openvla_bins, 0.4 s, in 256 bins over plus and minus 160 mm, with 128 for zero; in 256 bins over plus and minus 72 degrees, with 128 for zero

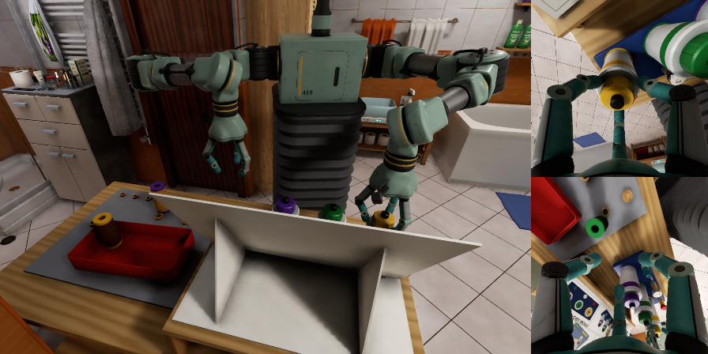R -91 -29 731, 2 83 55, 96 -17 22, 61, tips 0 -38 146, 34 20 147, -34 19 147. L 278 99 642, 2 83 56, -98 -10 19, 58, tips 0 36 146, 33 -18 147, -32 -19 146. Base. Camera 626, -2 -83 -55

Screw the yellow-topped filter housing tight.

128 128 128 128 128 128 111 128 128 128 128 128 128 128 128 128 128 128 128 126 57 81 105 128 128 128 128 128 128 128 128 128 128 128 128
